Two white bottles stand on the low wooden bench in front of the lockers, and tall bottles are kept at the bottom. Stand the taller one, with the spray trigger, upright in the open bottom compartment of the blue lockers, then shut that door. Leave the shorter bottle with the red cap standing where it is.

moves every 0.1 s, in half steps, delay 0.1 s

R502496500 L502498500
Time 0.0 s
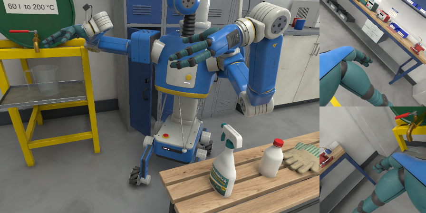C528 R395538459462532413413520545096t515488623i521606624m504606625e405555555 L514522377413533537531478592096t515512623i521394624m504394625e591573415

R502498500
R496502499499500498500
R489510493500500494500e496518493
R481520485500498492500e496532483
R478532474499496487500e496542476
R476544463498494483500e496556466
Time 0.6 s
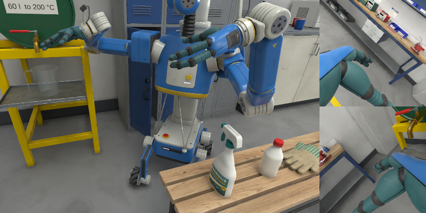C528 R393541457464533413414524545096t515488623i521606624m504606625e404559553 L514522377413533537531478592096t515512623i521394624m504394625e590573414

R480554450500492482500e496566450
R489564429501488480500e498570435
R504570408503482480500e503568420
R526574387505478481500e510570403
R554574367506470483500e518564387
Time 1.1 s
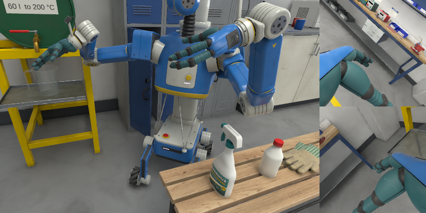C528 R389557441478540411415538537096t515488623i521606624m504606625e404575539 L514522377413533537531478592096t515512623i521394624m504394625e590573414

R585570350507464487500e525554374 L504498501
R618560340508460494500e536542363
R649546339510456502500
R677532344508452508500
R696520357509450515500e565494362
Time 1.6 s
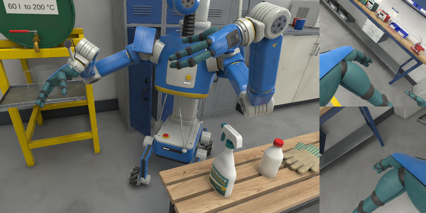C528 R415575401511548413411544513096t515488623i521606624m504606625e412587505 L514522376413533537531478592096t515512623i521394624m504394625e591573414

R708508377507450520500e571480371
R713500399504450526500e577470381
R703496423503454530500e579466398
R692492443500458531500e578460412
R666492461499464531500e571462429
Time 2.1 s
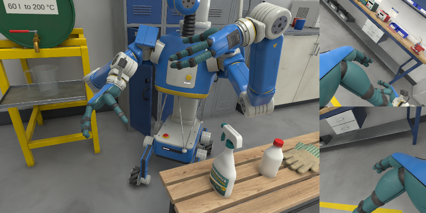C528 R469579371536559427407526474096t515488623i521606624m504606625e431582472 L514522376413533537531478592096t515512623i521394624m504394625e591573414

R640494475497470528500e563466446
R615494485496474526500e554470458
R582494494497480520500e540476471
R552496499499488512500e525486484
R525496500
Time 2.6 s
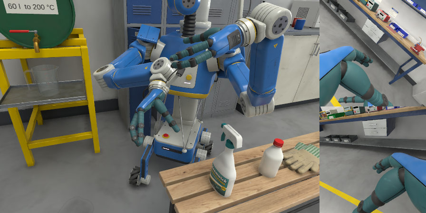C528 R504578365538567436413502450096t515488623i521606624m504606625e447573459 L515522376413533537531478592096t515512623i521394624m504394625e591573414

hold
R498496501498500500500
hold
hold
B498502499
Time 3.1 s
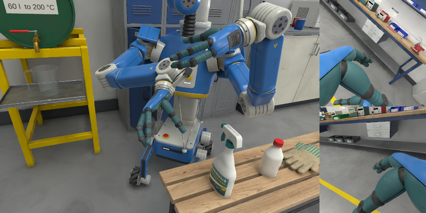C528 R507578364538567437414500449096t515488623i521606624m504606625e449572458 L514522376413533537531478592096t515512623i521394624m504394625e591573415

B493507497
R501496504 B486514494
B479522491
B472529488
B466534485
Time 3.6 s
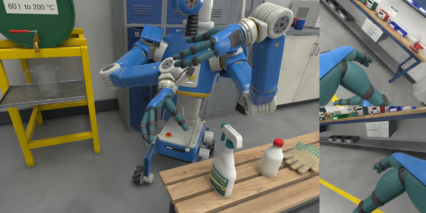C528 R510578369537567436413500450096t515488623i521606624m504606625e454572462 L518522380414533539533478592096t515512623i521394624m504394625e596573417

B461539483
B457544481
B455547480
B454548480
B453549479
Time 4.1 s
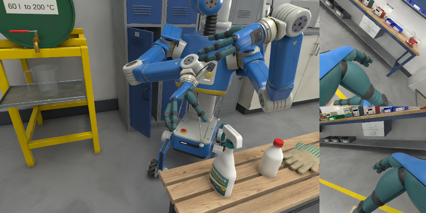C528 R528578383533567434410500456096t515488623i521606624m504606625e478572481 L536522395417533544539478590096t515512623i521394624m504394625e616573426

B453549479
B455546480
B458542482
B462538484
B467534486
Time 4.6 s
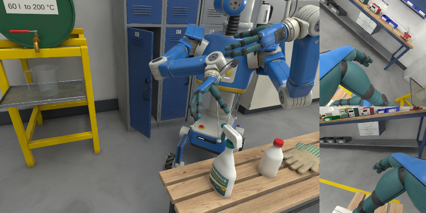C528 R549578399528567431407500462096t515488623i521606624m504606625e506572500 L559522409420533550545478586096t515512623i521394624m504394625e640573435

R498498501 B473527488
B480520491
B488512495
B495506498
hold
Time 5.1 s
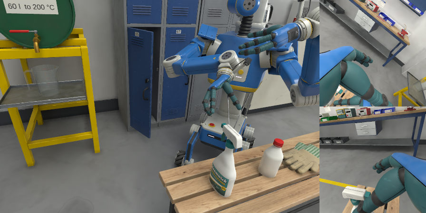C528 R561578406525567430406500466096t515488623i521606624m504606625e521572509 L571522417422533553549478585096t515512623i521394624m504394625e652573439

hold
hold
hold
hold
hold
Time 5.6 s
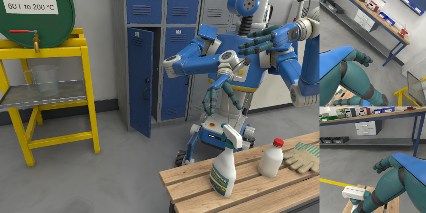C528 R561578406525567430406500466096t515488623i521606624m504606625e522572509 L571522417422533553549478585096t515512623i521394624m504394625e653573439

hold
R503510488t500505501i500495501m500495500 L498498518498500500500t500495501i500505501m500506500
R507524473500498500500 L496498532497498497500t500489501i500512501m500512500
R509534465t500503501i500493501m500495500 L494500542495498497500t500488501i500514501m500512500
R509534463500498500500t500506500i500494500m500495500 L493500544495500497500t500487500i500512500m500512500
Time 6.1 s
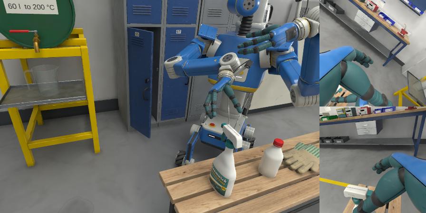C528 R562581403525567431406500466096t515492624i521601625m504603625e524573508 L570522419422534553548478585093t515507624i521400626m504399625e653574439

R509532465t500506500i500495500m500495500 L492502549493500496500t500488500i500511500m500512500
R508528469498498500500t500505500i500496500m500495500 L490502555493498494500t500489500i500510500m500512500
R507524473498498500500t500504500i500495500m500495500 L489502561493498494500t500491500i500505500m500503500
R504522476500498500500t500505500i500495500m500495500 L489500561491498496500t500496500i500503500m500504500
R505518481t500505500i500496500m500495500 L486502563491498496500t500491500i500506500m500503500
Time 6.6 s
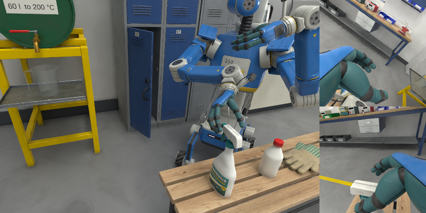C528 R564590394527567431407500464082t515498624i521594626m504596625e530575505 L568524432423540549546481587058t515490624i521417626m504416625e652575440

R504516484t500505500i500495500m500495500 L486502565491498494500t501481498i500513499m500509499
R503510488498498500500t500505500i500495500m500495500 L484504564491500494500t500496500i500503500m500502500
R502506492t500505500i500495500m500495500 L482506564491500494500t500506500i500496500m500499500
R499502496t500505500i500495500m500495500 L481506561491498494500
Rt500504500i500495500m500495500 L479508561491498494500
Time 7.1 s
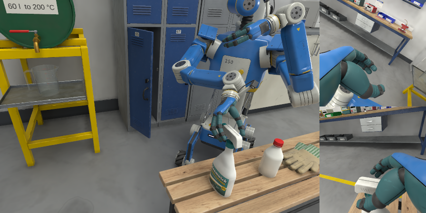C528 R565594390528567431407500463066t515506624i521586625m504588625e534576503 L564526448424548544544487589043t516480624i521423625m504420625e649573440

R500496502t500504500i500495500m500495500 L477510560493498496500
Rt500504500i500495500m500495500 L471512557493498496500
Rt500504500i500495500m500495500 L470514554491498494500
Rt500504500i500495500m500495500 L470516554491498494500
Rt500504500i500495500m500495500 L468516554491498494500
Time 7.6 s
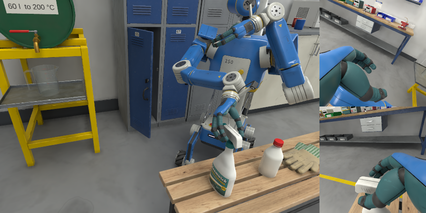C528 R565594389528567431407500463053t515512624i521578625m504581625e534577503 L558530462426555539541491591053t515487624i521419625m504419625e643570440

Rt500504500i500495500m500495500 L467518551491498494500
Rt500504500i500495500m500495500 L468516548491498496500e476478504
Rt500504500i500495500m500495500 L468516548493498496500e485466500
Rt500504500i500495500m500495500 L471516542493498496500e483472502
Rt500504500i500495500m500495500e499494498 L472516538493498494500e473482508
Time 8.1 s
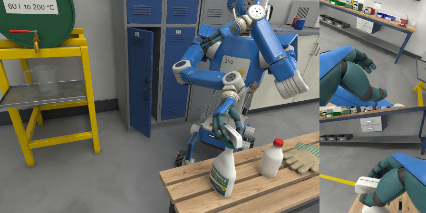C528 R565594389528567431407500463040t515517624i521571625m504573625e534576503 L549535475428561533539496592053t515487624i521419625m504419625e636564442

Rt500505500i500495500m500495500 L475514535e473488510
Rt500505500i500495500m500495500 L478508532495500497500e472490512
Rt500505500i500494500m500495500 L481508526e479494509
Rt500505500i500494500m500495500 L484508523497500497500e484494506
Rt500505500i500494500m500495500 L490504514e491496504
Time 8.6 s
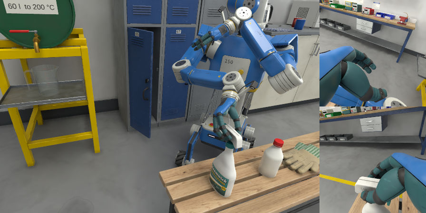C528 R565594389528567431407500463026t515524624i521563626m504566625e533576503 L543539483430565529538499593053t515487624i521419625m504419625e629560444

Rt499500500i500499500m500495500 L497500505498498500500e493500504
Rm500495500 Le500502500
Rt500508498i500493498m500498499 L501498502
Rt502521494i499486495m500496497
Rt503532489i499479492m500492496
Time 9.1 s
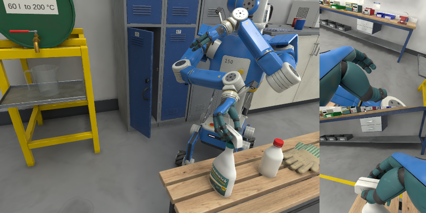C528 R565594389528567431407500463021t515525624i521560626m504561626e533576503 L541540484430566528537500593053t515487624i521419625m504419625e627559445

R501496502t503534487i499477490m500490495 L501496502
R503494503 L503494505
hold
L501496502
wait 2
R499476504
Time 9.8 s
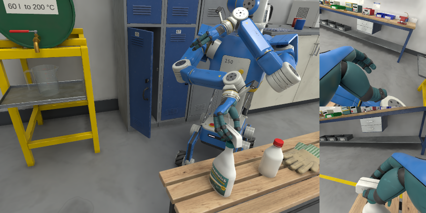C528 R566594389528567431407500463018t513527624i516560625m504560625e533575503 L542539485430566528537500593053t515487624i521419625m504419625e627559445

R499454506
R502428515500500500500
R505420536
R506438567500498500500e460490519
R505466594e446510536
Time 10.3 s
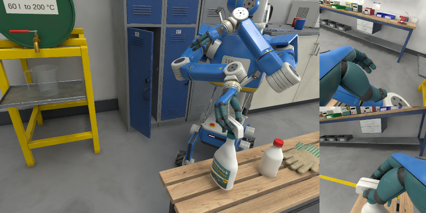C528 R566584393527568432407500463018t512527624i516560625m504560625e531572503 L542540484430566528537500593053t515487624i521419625m504419625e627559445

R508486609500496500500e444520544
R508492615500496500500e447522547
R510494616500496500500e453522546
R511496614e458520543
R510496616502496500500e463518542
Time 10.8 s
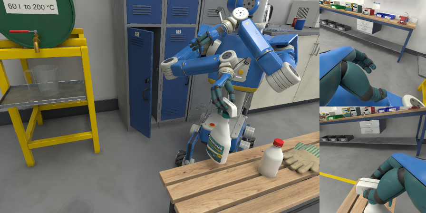C528 R568580419530567432408500460018t512527624i516560625m504560625e518576514 L542539485430566528537500593053t515487624i521419625m504419625e627559445

R511496614502496500500e465518543
R511502614500496500500t507533487i504476489m501491496e470520544
R509516605e472524545
R508550582502498500500e480540547
R505582555e487550550
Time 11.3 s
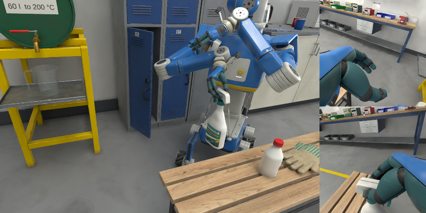C528 R570583448531567433410499457018t513527624i517560625m504560625e509582525 L542539485430566528537500593053t515487624i521419625m504419625e627559445

R503602536502498499500e492554556
R504604526e494550556
R504604524e497548553
R504604526e501546552
R504604526e503544552
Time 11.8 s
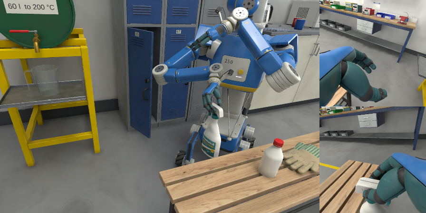C528 R571609458532568434410500456018t513527624i518560625m504560625e507595539 L541540485430566528537500593053t515487624i521419625m504419625e627559445

R502602525e504538549
R502594523e506532543
R503584521500498500500e507528537
R504566517e507522529
R502550515e507516520
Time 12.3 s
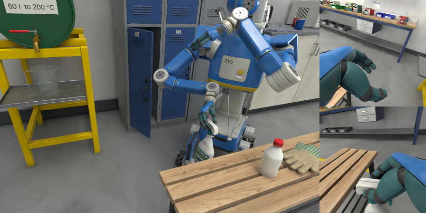C528 R571636464533568434410500456018t513527624i518560625m504560625e509605551 L541540485430566528537500593053t515487624i521419625m504419625e627559445

R502524509e504508509
Re501502502
hold
hold
hold
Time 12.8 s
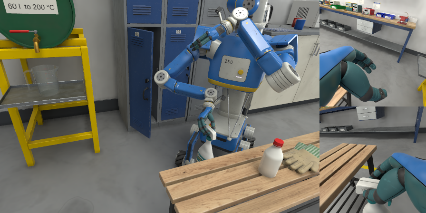C528 R571644465533568434410500455018t513527624i518560625m504560625e510608554 L541540485430566528537500593053t515487624i521419625m504419625e627559445

hold
R500492500
hold
R500492500t508533487i502477490m500491496
hold
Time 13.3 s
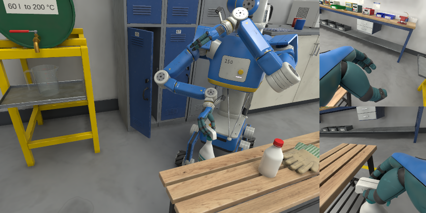C528 R571644465533568434410501455018t513527624i518560625m504560625e510607554 L541540485430566528537500593053t515487624i521419625m504419625e627559445

hold
hold
B500501496
B502505486
B505509471
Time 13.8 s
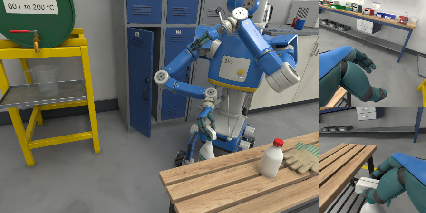C528 R571644465533568434410500456018t514527624i518560625m504560625e510607554 L541540485430566528537500593053t515487624i521419625m504419625e626559445

B508514456
B510518444
B511521435
B512522429
B513522427
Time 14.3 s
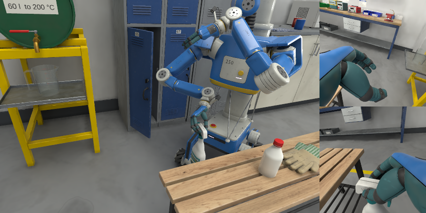C528 R559644468521568430404500472018t514527624i518560625m504560625e514607566 L533540493436566540552500585053t515487624i521419625m504419625e611559439

B513521430
B511520435
B509517443
B508514455
B505509470
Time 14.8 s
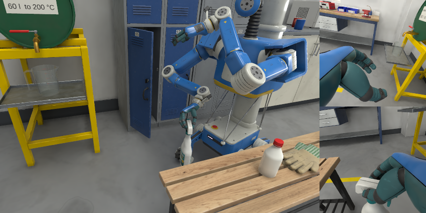C528 R544644477503568427400500496018t514527624i518560625m504560625e524607583 L525540507448566554572500570053t515487624i521419625m504419625e586559436

B502504486
B502501491
B504499484
B507498471
Rt505533487m500492497 B511497458
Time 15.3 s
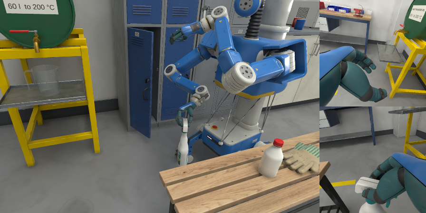C528 R539643481497568427400500504018t515527624i518560626m504560625e527607588 L522539512452565558577500564053t515487624i521419625m504419625e577559437

B514496446
B516495436
B517495430
B518495425
B518494425
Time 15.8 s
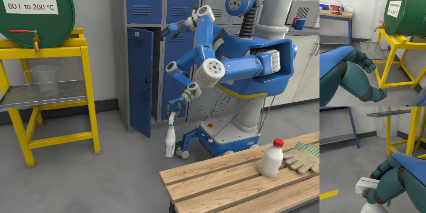C528 R521644500482568429403500524018t514527624i518560626m503560625e531607608 L511540535465566567589500546053t515487624i521419625m504419625e550559449

B518494426
B517495432
B515496438
B512496448
B510497459
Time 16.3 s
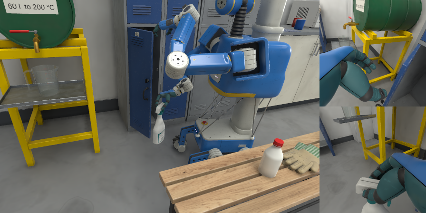C528 R505644530465568436413500549018t513527624i518560626m503560625e543607630 L504540565483566573598500522053t515487624i521419625m504419625e520559472

B507498473
B503500487
hold
hold
hold
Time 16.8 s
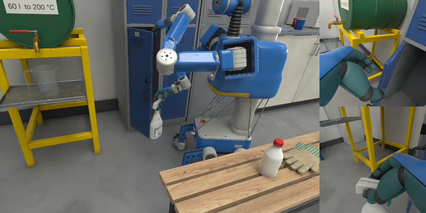C528 R501644540459568439417500556018t513527624i518560626m503560625e548607637 L504540576490566575599500513053t515487624i521419625m504419625e511559482

hold
hold
hold
L502522500500494500500
L499550504502488500500
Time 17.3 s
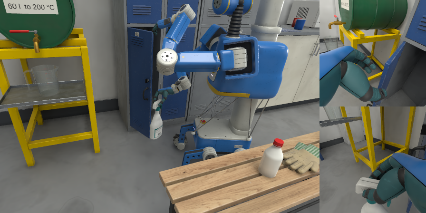C528 R501644540459568439417500556018t513527624i518560626m503560625e548607637 L504540576490566575599500514053t515487624i521419625m504419625e511559482

L497574505502482500500
L496588507502478500500
L496600507501476502500
L496604509501474502500e511548507
L496606509502474500500e512548509
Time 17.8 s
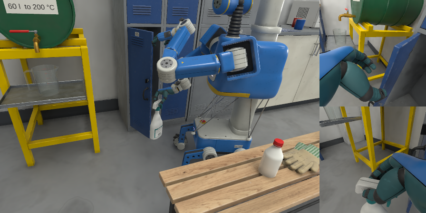C528 R501644540459568439417500556018t514527624i518560626m503560625e548607637 L502560577477565573596500529053t515487624i521419625m504419625e513570482

L496602509502474500500e513548514
L494602509500474500500e516550518
L493594511500476500500e516546520
L483574520500482500500e513532524
L469546533502488500500
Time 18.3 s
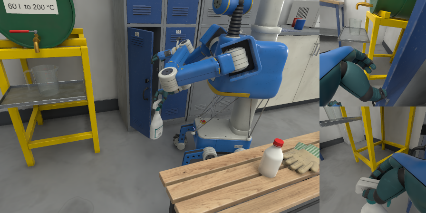C528 R501644540459568439417500556018t514527624i518560626m503560625e548607637 L499588580461564566586500551053t515487624i521419625m504419625e516583486

L458520543
L452504544500500500500
L448496528500508500500
L445494507500516500500e491484471
L449494483500524500500e490484440
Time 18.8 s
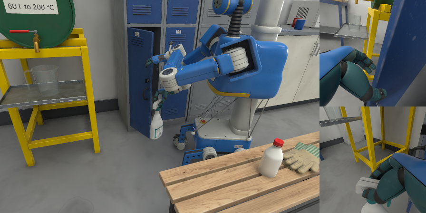C528 R501644540459568439417500556018t514527624i518560626m503560625e548607637 L488595590458564565584500554053t515487624i521419625m504419625e517584493

L454492468501526502500e494488424
L456494462502528500500
R501494502500502500500 L455494464500528500500
R500500515500508500500 L453496466500528500500
R499508529500516500500 L452496469502526500500
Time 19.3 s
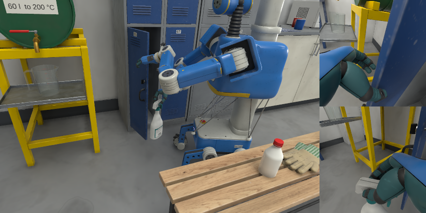C528 R501644540459568439417500556018t514527624i518560626m503560625e548607637 L475595583474564573594500533054t515488624i521419625m504419625e516581476

R496514542500524500500 L453494474502526500500e502476451
R495516552500530500500 L456494477500524500500
R493520560500536500500 L464494481500520502500
R493524562500538502500e550536498 L475496485502514500500
R492526564501538502500e568548492 L487494493
